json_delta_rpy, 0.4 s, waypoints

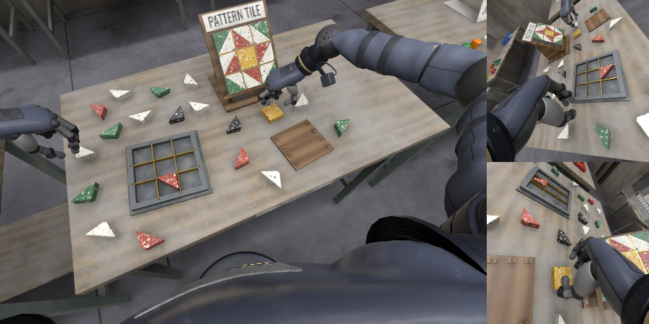R 562 -233 84, -1 1 -100, 22 98 0, 23, tips 16 20 107, 16 73 108, 6 44 74, -10 40 66, -21 39 59. L 460 300 189, 0 0 -100, -50 86 0, 12, tips 16 -34 124, 24 -60 126, 7 -60 125, -10 -40 66, -21 -39 60. Base. Camera 114 -16 611, 47 -12 -88, -24 -97 0

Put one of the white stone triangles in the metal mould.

{"right": {"position": {"x": 47.1, "y": -115.4, "z": -38.5}, "rotation": {"roll": -0.2, "pitch": -0.8, "yaw": -21.7}, "grip": 0.25, "thumb": {"thumb_x": -0.1, "thumb_y": -0.1, "thumb_z": 0.0}, "index": {"index_x": -0.2, "index_y": 0.0, "index_z": 0.0}, "middle": {"middle_x": 0.0, "middle_y": 0.0, "middle_z": 0.1}, "ring": {"ring_x": 0.0, "ring_y": 0.1, "ring_z": 0.0}, "little": {"little_x": 0.2, "little_y": -0.1, "little_z": 0.0}}, "left": {"position": {"x": -0.1, "y": 0.0, "z": 0.0}, "thumb": {"thumb_x": -0.3, "thumb_y": 0.5, "thumb_z": 0.0}, "middle": {"middle_x": -0.1, "middle_y": -0.5, "middle_z": 0.8}, "ring": {"ring_x": 0.0, "ring_y": 0.1, "ring_z": 0.0}, "little": {"little_x": 0.2, "little_y": 0.0, "little_z": 0.0}}, "base": {"forward": -0.3, "left": 0.0, "turn_left": 0.0}}
